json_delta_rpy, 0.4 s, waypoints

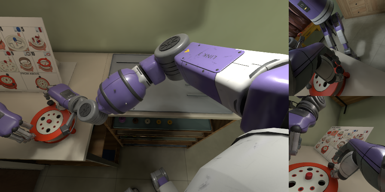R 511 150 75, 44 52 -74, 81 14 57, 31, tips 15 24 124, 24 70 126, 7 70 125, -10 40 66. L 436 265 71, -2 -1 -100, 86 51 -2, 28, tips 16 -24 124, 24 -68 126, 7 -67 125, -10 -41 64. Base. Head -29 60. Camera 129 -33 534, 44 -25 -86, -49 -87 0

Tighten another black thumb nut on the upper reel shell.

{"right": {"position": {"x": 0.2, "y": -1.1, "z": -6.7}, "rotation": {"roll": -0.3, "pitch": 0.1, "yaw": -0.1}, "grip": 0.48, "thumb": {"thumb_x": -6.1, "thumb_y": -15.4, "thumb_z": 0.8}, "index": {"index_x": 0.5, "index_y": -0.6, "index_z": 0.3}, "ring": {"ring_x": 0.0, "ring_y": 0.0, "ring_z": 0.1}}, "left": {"position": {"x": -0.9, "y": 0.9, "z": -1.0}, "rotation": {"roll": -0.2, "pitch": 0.2, "yaw": 53.3}, "thumb": {"thumb_x": -0.9, "thumb_y": -0.9, "thumb_z": 0.0}, "index": {"index_x": 0.1, "index_y": -0.6, "index_z": -0.4}, "middle": {"middle_x": 0.0, "middle_y": -1.4, "middle_z": 0.0}, "ring": {"ring_x": 0.0, "ring_y": 0.0, "ring_z": 2.1}}, "base": {"forward": 0.0, "left": 0.1, "turn_left": 0.0}, "head": {"pan": 0.0, "tilt": -0.1}}
